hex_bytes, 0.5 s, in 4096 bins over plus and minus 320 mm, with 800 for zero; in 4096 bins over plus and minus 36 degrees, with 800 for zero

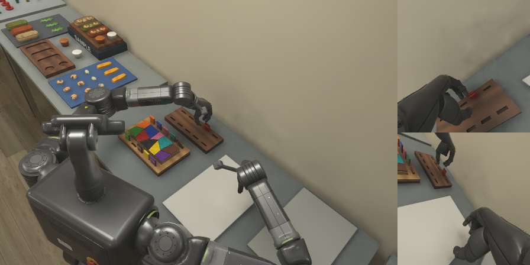R 206 874 591, -1 100 0, 30 0 95, 34, tips 15 13 124, 15 81 126, 6 43 74, -10 40 66, -22 39 60. L 67 892 914, 0 100 0, -73 0 -69, 26, tips 15 -27 124, 24 -67 125, 7 -68 126, -10 -41 64, -21 -39 58. Base. Camera 986, 4 73 69, 100 -6 0

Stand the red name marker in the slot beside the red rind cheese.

8047FF7FE800800800A4880080080080080080080080080080080080080080080082577D8577DA7FF7E8B9E80080080080080080080080080080080180F7FD7FA807800800800
